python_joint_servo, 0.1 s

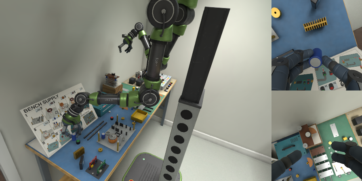R joints 17 12 128 47 -110 110, 532 -268 1244, 37 -4 -93, -27 -96 -6, 52, tips 0 -36 132, 12 34 133, -12 34 133. L joints 26 -6 92 -25 -53 -139, 424 430 910, 0 0 -100, 53 85 0, 14, tips 0 16 144, 12 -15 146, -12 -15 146. Torso joints 828. Base. Camera -131 866 1556, 36 -81 -46, -89 -45 9
right.servo_j([0.296, 0.204, 2.237, 0.827, -1.915, 1.924])
right.gripper.move(0.052)
right.move_thumb(0.000, -0.036, 0.132)
right.move_index(0.012, 0.034, 0.133)
right.move_middle(-0.012, 0.034, 0.133)
left.servo_j([0.455, -0.105, 1.612, -0.440, -0.931, -2.418])
left.gripper.move(0.014)
left.move_thumb(0.000, 0.016, 0.144)
left.move_index(0.012, -0.015, 0.146)
left.move_middle(-0.012, -0.015, 0.146)
torso.move(0.828)
base.move(0.000, 0.000, 0.000)

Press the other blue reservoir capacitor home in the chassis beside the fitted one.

right.gripper.move(0.053)
right.move_index(0.012, 0.035, 0.134)
right.move_middle(-0.012, 0.034, 0.134)
left.servo_j([0.333, -0.241, 1.813, -0.450, -1.024, -2.402])
left.gripper.move(0.000)
left.move_thumb(0.000, -0.006, 0.132)
left.move_index(0.012, 0.005, 0.137)
left.move_middle(-0.012, 0.005, 0.137)
